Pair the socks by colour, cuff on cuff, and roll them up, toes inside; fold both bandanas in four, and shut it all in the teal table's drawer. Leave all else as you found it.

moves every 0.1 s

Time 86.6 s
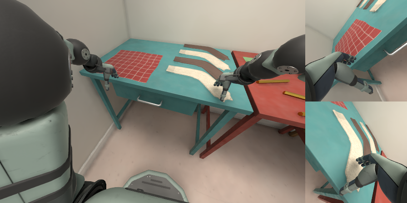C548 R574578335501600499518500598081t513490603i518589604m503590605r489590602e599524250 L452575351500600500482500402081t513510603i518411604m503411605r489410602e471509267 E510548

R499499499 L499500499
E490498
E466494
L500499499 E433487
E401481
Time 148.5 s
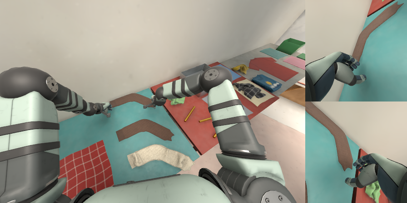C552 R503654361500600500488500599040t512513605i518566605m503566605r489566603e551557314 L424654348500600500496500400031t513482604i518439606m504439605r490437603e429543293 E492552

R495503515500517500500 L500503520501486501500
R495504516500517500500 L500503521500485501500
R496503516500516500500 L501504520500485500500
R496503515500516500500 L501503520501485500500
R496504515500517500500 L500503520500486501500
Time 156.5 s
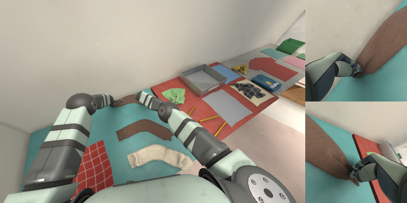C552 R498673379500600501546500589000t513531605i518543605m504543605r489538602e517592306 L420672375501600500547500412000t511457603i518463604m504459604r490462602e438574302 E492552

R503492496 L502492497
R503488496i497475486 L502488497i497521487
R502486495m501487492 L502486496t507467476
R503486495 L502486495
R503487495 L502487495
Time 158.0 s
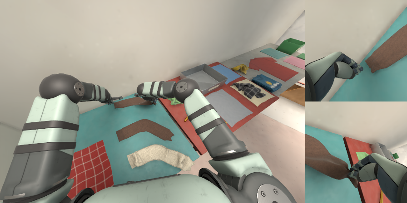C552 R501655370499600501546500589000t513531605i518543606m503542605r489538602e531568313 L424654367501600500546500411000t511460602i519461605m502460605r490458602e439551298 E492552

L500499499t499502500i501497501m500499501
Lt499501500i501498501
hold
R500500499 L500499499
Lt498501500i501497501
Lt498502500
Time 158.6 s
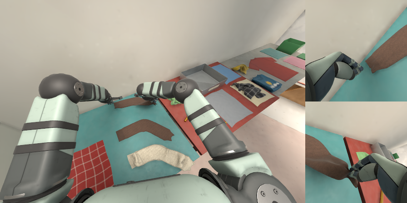C552 R501655370499600501546500589000t513531605i518543606m503542605r489538602e530568313 L424654367501600500546500411000t511460601i520460605m503460605r490458602e439551298 E492552

Li502497501
Lm499498501
hold
Lt497502500
L501501500t497503500i500498501m500497501r500499500
L504504505500501501500t497513502i501491502m499489502r499492501
L507507508500502501500t497526502i501479503m498478502r499478502
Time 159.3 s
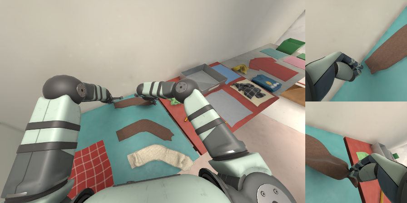C552 R501655370499600501546500589000t513531605i518543606m503542605r489538602e530568313 L425655369500600500546500411000t510466602i522455606m502454606r489454603e440553298 E492552

L507508510t498530501i501474501m499474501r500478500
L507508510500502500500t500522500i499478500m501483499r501485499
L507507509t501511500i499486499m501490499r501493499
L507507509501502500500t502504501i498491498m502496499r500494499
L507508509501502500500t502500501i498493498r500496499
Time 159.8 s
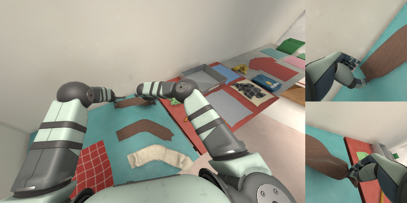C552 R501655370499600501546500589000t513531605i518543606m503542605r489538602e530568313 L428660374500600500542500409048t510492603i520431608m502431606r489433603e442560300 E492552

L506508510i498496498
L506508510500502500500i499501498
L506508508t501499500
L504509503i499502499m500501500
L501509500
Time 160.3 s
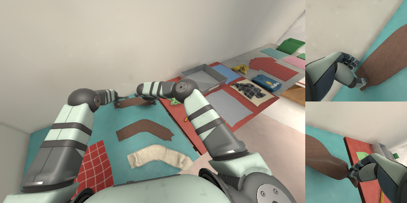C552 R501655370499600501546500589000t513531605i518543606m503542605r489538602e530568312 L431665378500600500541500409047t511491604i518431606m503431606r490431602e443568301 E492552

L500509498t501499501
L500510498
L501510499
L501507499t501500500
hold
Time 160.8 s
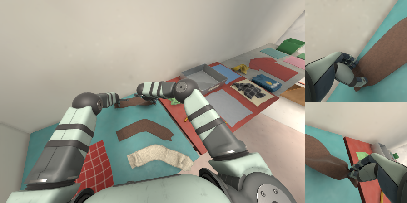C552 R501655370499600501546500589000t513531605i518543606m503542605r489538602e530568312 L431670378500600500541500409046t512490605i518431606m503431606r490431602e443574302 E492552

L500500499
hold
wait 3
L501500498
L501501498
L501502498
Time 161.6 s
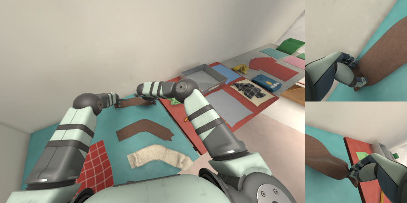C552 R501655370499600501546500589000t513531605i518543606m503542605r489538602e530568313 L430671378500600500541500409046t513490604i518431606m503431606r490431602e443575302 E492552

L500502499
L500502499
L500502498m501500499
L501502498
hold
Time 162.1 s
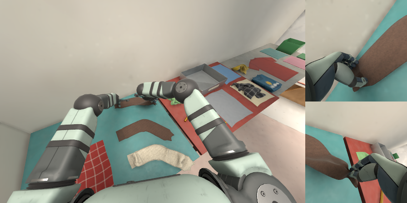C552 R501655370499600501546500589000t513531605i518543606m503542605r489538602e530568313 L430672379500600500541500409046t513490604i518431606m504432605r490431602e443576302 E492552

Li500500499m500499500
L500503498
hold
Lt500499500
hold
Lm500500501
Li499500501
Lt500497500i500503500m500502500r500503500
Lt500495500i500505500m500505500r500505500
Li500505500
Lt500495500i500505500m500505500r500505500
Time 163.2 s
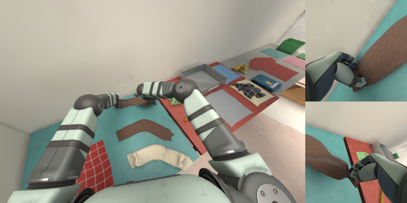C552 R501655370499600501546500589000t513531605i518543606m503542605r489538602e530568313 L430672379500600500541500409042t512489604i518435605m504435605r490435602e443576302 E492552

Lt500495500i500504500m500505500r500505500
L501502498i500504500m500505500r500505500
Lt500495500i500504500m500504500r500505500
Lt501495500i500504500m500504500r500505500
Lt501495500i500504500m500504500r500504500
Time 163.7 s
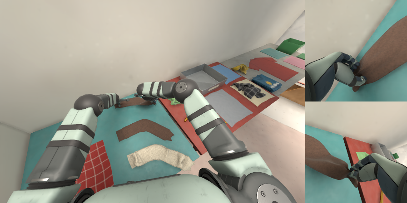C552 R501655370499600501546500589000t513531605i518543606m503542605r489538602e530568313 L430672379500600500541500409032t512486604i518441605m504441605r490442602e443576302 E492552

L500503497t501495500i500504500m500504500r500505500
Lt501495500i500504500m500504500r500504500
Lt500495500i500504500m500504500r500504500
L500502498t500494500i500504500m500504500r500505500
Lt500494500i500504500m500504500
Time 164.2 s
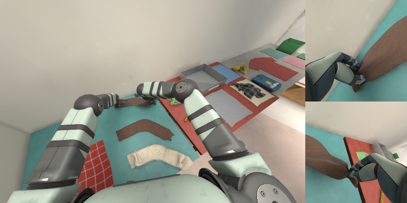C552 R501655370499600501546500589000t513531605i518543606m503542605r489538602e530568313 L430672379500600500541500409023t512482605i517446605m504447605r490449602e443576302 E492552

L500503498t500494500i500504500m500504500r500505500
Lt501493500i500504500m500504500r500505500
Lt501493500i500505500m500505500r500505500
L500502498t501493500i500505500m500505500r500505500
Lt500493499i500505500m500505500r500505500
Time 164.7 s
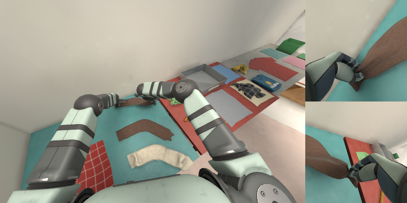C552 R501655370499600501546500589000t513531605i518543606m503542605r489538602e530568313 L430672379500600500541500409010t512475605i518452605m504454605r490456602e443576302 E492552

Lt500493499i500505500m500505500r500505500
Lt500493500i500505500m500505500r500505500
Li500506499m500505500
L501503497t500497500i500506499m500505500
Lt501491497i500506498m500503498
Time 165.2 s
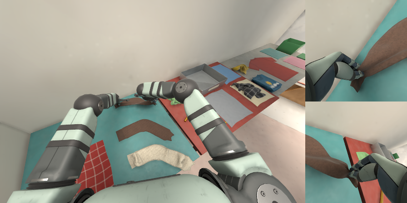C552 R501655370499600501546500589000t513531605i518543606m503542605r489538602e530568313 L430671379500600501541501409001t512472606i518457606m503459607r489462602e443576302 E492552

Lt502483494i499510496m500506497
L501503497t503477491i498512495m501507496
hold
hold
hold
Lt503478492
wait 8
L500502497
hold
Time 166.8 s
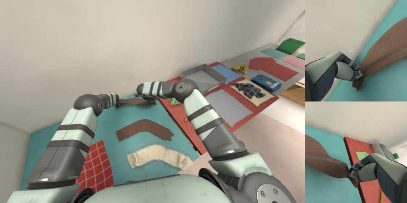C552 R501655370499600501546500589000t513531605i518543606m503542605r489538602e530568313 L430672379500600500541500409000t512471605i514458605m505459606r490462602e443576302 E492552

L500502498
hold
hold
L500503498
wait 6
R500498499 L501494496
R501496499 L501486494
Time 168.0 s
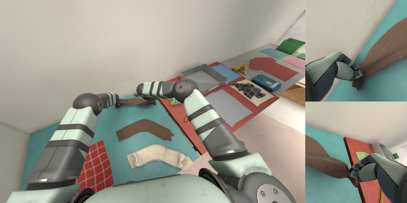C552 R501654370499600500546500589000t513531605i518543606m503542605r489538602e530568312 L431670378500600500541500409000t512471605i514458605m505459606r490462602e443575302 E492552

R501495499 L502480495
R501495498 L502479495
R501495498 L502479495
R502495498 L502480494
R505493494 L503480491500499500500
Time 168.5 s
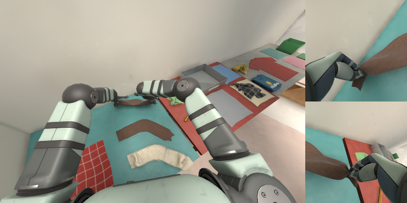C552 R501652370499600501546500589000t513531605i518543606m503542605r489538602e531566313 L432659376500600500541500409000t512471605i514458605m505459606r490462602e444563301 E492552

R508491490 L504480487
R510489487 L504479484500498501500
R510489487 L504480483500497500500
R509489487 L504480484500498500500
R509489488 L504480484499498500500
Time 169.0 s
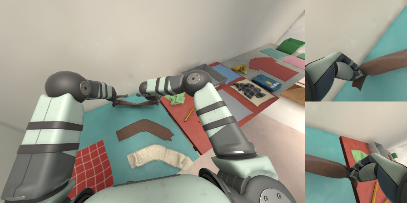C552 R506646364499600501546500589000t513531605i518543606m503542605r489538602e537559313 L434649368500600500544500410000t512471605i514458605m505459606r490462602e445549297 E492552

R509490488 L504480484499498500500
R510490487e506487498 L504481483500498500500
R511495480e504485497 L508489479
R514499473500500499500e504484496 L511497473500499500500
R515501470e506488497 L512501470
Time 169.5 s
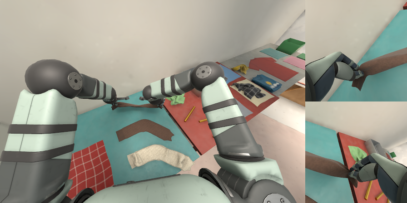C552 R512644353500600501546499589000t513531605i518543606m503542605r489538602e542551312 L438643356500600500547500412000t512471605i514458605m505459606r490462602e447538293 E492552

R515501470e505488496 L513501470
R515502471e502487495 L513501471
R516502470 L514501470
R515502469e502492497 L514501470
R515501470e496489495 L513501471
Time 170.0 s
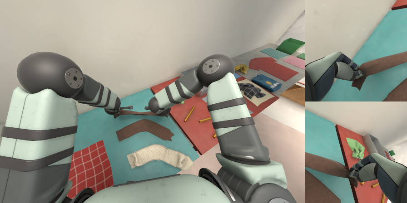C552 R520645339500600501546500589000t513531605i518543606m503542605r489538602e543545310 L444644342500600500547500411000t512471605i514458605m505459606r490462602e452533289 E492552

R515502470e495491495 L513502470e501497498
R513501472 L512501473e497498499
R508501483 L507500483
R503500494
hold
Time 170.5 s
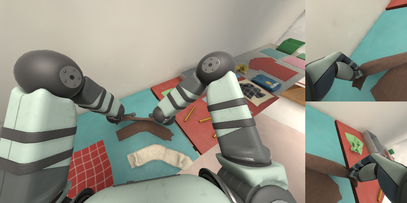C552 R525645328500600501546500589000t513531605i518543606m503542605r489538602e542542308 L449645332500600500547500412000t512471605i514458605m505459606r490462602e453532288 E492552

hold
hold
hold
R499499498
L500500499
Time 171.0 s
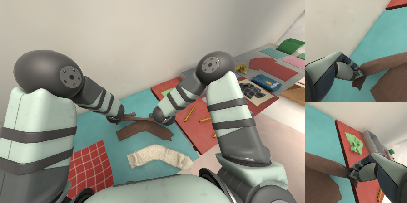C552 R525645328500600500546500589000t513531605i518543606m503542605r489538602e542542308 L449645332500600500547500412000t512471605i514458605m505459606r490462602e453532288 E492552

hold
hold
hold
hold
R500503508 L500502507
R501506516 L501505516
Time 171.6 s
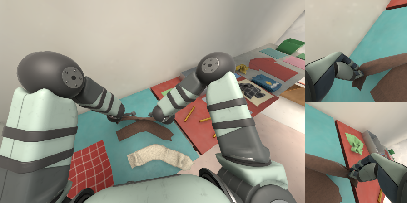C552 R525646331500600500546500589000t513531605i518543606m503542605r489538602e542543309 L449646334500600500547500412000t512471605i514458605m505459606r490462602e453532289 E492552

R501508520 L501507520
R501509518 L501507518
R501510506 L500509507
R500513494 L500512494
R499514488 L500514488501501500500
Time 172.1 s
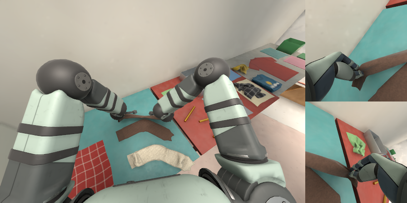C552 R525653334500600500546500589000t513531605i518543606m503542605r489538602e543547311 L449652338500600499547500412000t512471605i514458605m505459606r490462602e453538292 E492552

R499514487 L500514487
R499514485 L499514485
R500514482 L499513483e495511506
R500513481 L500512481e489513507
R499512481 L500511481e493512506
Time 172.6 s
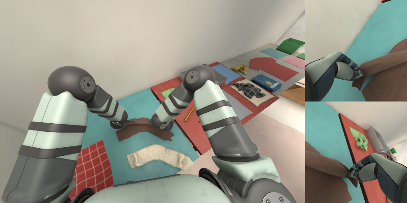C552 R525661326500600500546500589000t513531605i518543606m503542605r489538602e537554312 L449659330500600500546500411000t512471605i514458605m505459606r490462602e452544295 E492552

R499512481 L499512481
R499511482e483511498 L500511482
R500511482e478509495 L500510483
R500510482 L500510482
R499509484 L500509484
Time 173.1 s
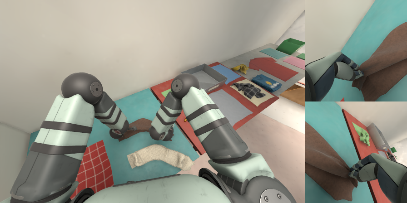C552 R524666318500600500546500589000t513531605i518543606m503542605r489538602e527561311 L449665321500600500546500411000t512471605i514458605m505459606r490462602e454550298 E492552

R499508486 L500507487e495511504
R500507488 L500506489e490511504
R500506489 L500506488e492510504
R500503492 L500504492e498506502
Le498502501
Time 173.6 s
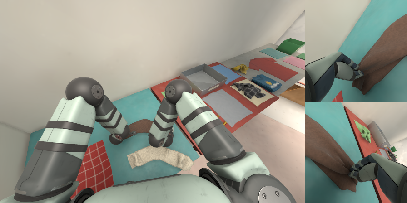C552 R524670312500600500546500589000t513531605i518543606m503542605r489538602e522565310 L449669316500600500547500412000t512471605i514458605m505459606r490462602e452555299 E492552

hold
hold
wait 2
R501500500
hold
hold
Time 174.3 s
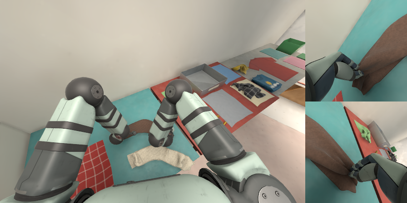C552 R524670312500600500546500589000t513531605i518543606m503542605r489538602e522566310 L449669316500600500547500412000t512471605i514458605m505459606r490462602e452555300 E492552

hold
R500502499 L501501499
R500504498 L501504500
R501504498 L502505500
R501504498 L502504500
hold
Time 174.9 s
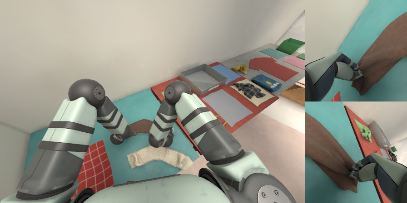C552 R524672312500600500546500589000t513531605i518543606m503542605r489538602e522567310 L449671316500600500547500412000t512471605i514458605m505459606r490462602e452557300 E492552

R500501499
L500500499
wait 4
L501500499
hold
hold
hold
R500500499
hold
hold
hold
Rt506540475i497477487m501489494r500501500 Lt502481493i502511496m499505497r500498500
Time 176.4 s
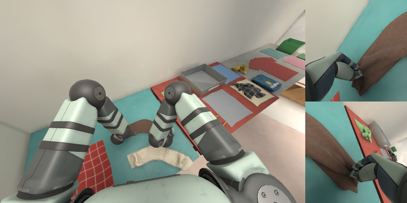C552 R524672312500600500545500589000t513531605i518543606m503542605r489538602e522567310 L449671316500600500547500412000t512471605i514458605m505459606r490462602e452558300 E492552

Rt503522490i499493496m501502499r499511502 Lt501495498i503500500m499493500r498486502
Rt500493500i500519502m500519501r498527502 Lt501515500i502480502m498476501r499472502
Rt499476500i500530500m498528500r500528500 Lt500525499i502470500m499466500r498466500
Rt499470500i499528499m499526500r500523498 Lt500527499i501469499m500474499r500477499
Rt499477500i499523496m499521498r502511498 Lt500516499i501481498m500485498r502488498
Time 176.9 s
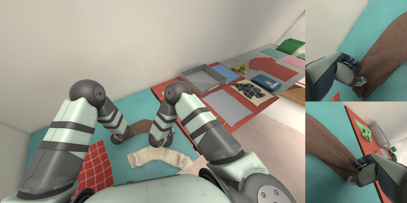C552 R524672312500600500545500589046t513511605i518569606m503569606r488568603e522567310 L449671316500600500547500412051t513493605i518430606m503428606r488428603e452558300 E492552

Rt500491499i498514496m499513498r501506499 L501499500i500491498r502495499
Rt500499500i499507498
R501499499i500498501m500504499
Ri501494502m500501500
Ri501494502m501496501
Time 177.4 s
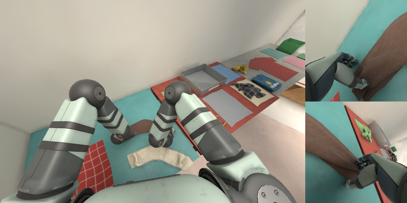C552 R524672312500600500546500589058t512507605i517576604m503579603r489572602e522567310 L449671316500600500547500412059t513496604i517425605m503425605r490425603e452558300 E492552

Rm501494502
Rm500494502
Ri500499500m500496501
Rm500497500
hold
Rm500498500
Rm500498500
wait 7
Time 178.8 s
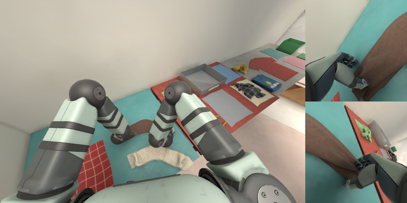C552 R524672312500600500546500589052t512507605i518572605m503571605r489572602e522567310 L449671316500600500547500412059t513496604i517425605m503425605r490425602e452558300 E492552

R500493499m500500499 L500492498
R500487498 L500485498
R500484498m500501500 L499482499
R500483499500499500500 L498483497500501500500
R504484499500493500500 L496485492500504500500
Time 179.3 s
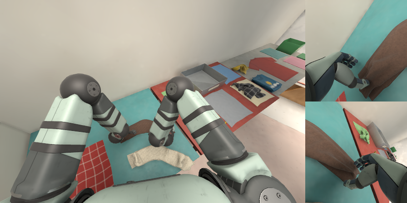C552 R524665312499600500545500589052t512507605i518572605m503572605r489572602e523561309 L449664316500600500546500411059t513496604i517425605m503425605r490425602e451551298 E492552

R508486499500487500500 L493486488500508500500
R509487499501484500500 L491486486500509500500
R508487499501483500500 L491486485500509500500
R508486500500482499500 L491486484499510500500
R509486500500483499500 L491487485499509500500
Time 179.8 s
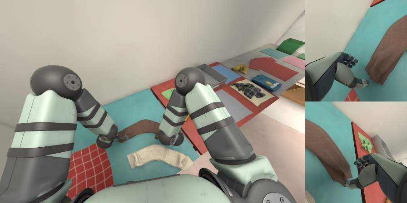C552 R529658312500600500517500599052t512507605i518572605m503572605r489572602e530553310 L444656309499600500530500405059t513496604i517425605m503425605r490425602e442542295 E492552

R509487499500484500500e544488506 L492488486500508499500
R508489500500485500500e569499510 L492488486500508499500
R505493500500490500500e565508508 L493488487500509500500
R504497500 L495491490500507500500e452498480
Le466503486
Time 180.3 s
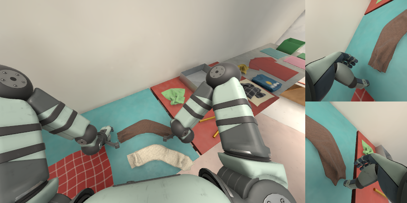C552 R531653312500600500496500600052t512507605i518572605m503572605r489572602e555552313 L439651303500600500517500401059t513496604i517425605m503425605r490425602e418537286 E492552

R498499498 L498499498500501500500e485503494
R499500499500500500500
R501500499
L502499499
hold
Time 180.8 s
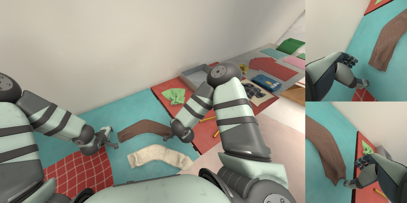C552 R532653312500600500496500600052t512507605i518572605m503572605r489572602e555552313 L439650303500600500515500401059t513496604i517425605m503425605r490425602e415538285 E492552

hold
R499499498
Re505505501
R499500498
hold
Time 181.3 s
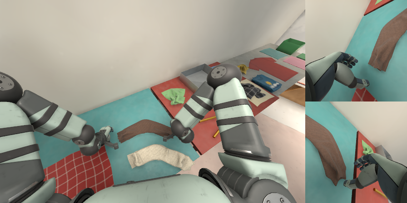C552 R532653312500600500496500600052t512507605i518572605m503572605r489572602e556554313 L439650303500600500515500401059t513496604i517425605m503425605r490425602e416538285 E492552

hold
hold
B499500501
B495502509
B487505522
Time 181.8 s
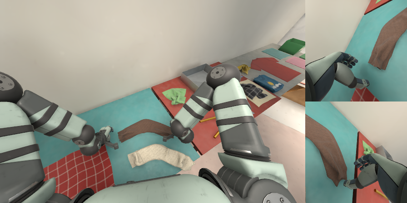C553 R531654312500600500496500600052t512507605i518572605m503572605r489572602e556554313 L439650302500600500515500401059t513496604i517425605m503425605r490425602e416538285 E492552

B478508536
B470511549
B464512559
B460513567
B458514570
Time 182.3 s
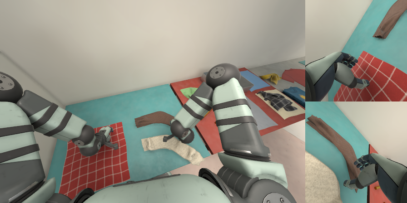C552 R532653312500600500495500600052t512507605i518572605m503572605r489572602e556553313 L439650302500600500515500401059t513496604i517425605m503425605r490425602e417538285 E492552

B457514572
R501500499 B458514569
B462513563
B466511557
B472509546
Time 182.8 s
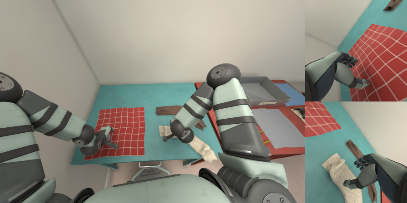C552 R532653313500600500496500600052t512507605i518572605m503572605r489572602e559554315 L439650303500600500515500401059t513496604i517425605m503425605r490425602e418538289 E492552

B480507532
B490504518
hold
hold
hold
